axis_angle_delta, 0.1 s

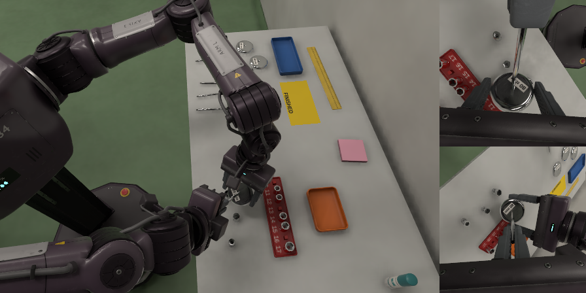R 519 197 1047, 1 65 -76, -16 75 64, 5. L 520 275 958, 1 -25 -97, -100 0 -1, 69. Camera 632 39 1623, -30 41 -86, 82 58 -1

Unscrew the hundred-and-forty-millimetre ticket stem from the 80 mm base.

right position: 0.1 0.0 0.1; rotation: -0.84 0.46 0.30 0.1; gripper: 1.6
left position: 0.0 0.0 0.0; rotation: 0.35 0.65 0.68 0.2; gripper: 5.9
